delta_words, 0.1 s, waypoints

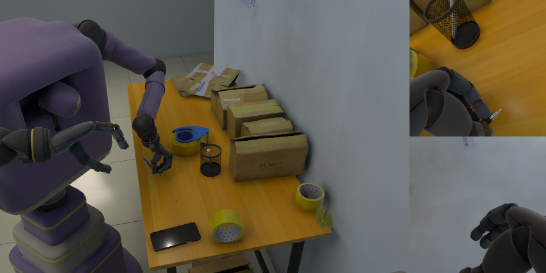R -183 451 584, 78 62 -10, 53 -56 64, 39, tips 17 13 106, 26 68 106, 7 68 106. L -175 889 1058, -27 93 -24, -77 -36 -52, 1, tips 16 -23 106, 26 -40 100, 7 -40 100. Camera 940, 0 57 82, 100 1 0

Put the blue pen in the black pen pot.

R left 1 tipaway 0 close 1t500500500i500500500m500501500 L right 20 up 40 away 4 tipnear 4 ccw 1 tipright 6 close 1t502476492i500501499m500508496
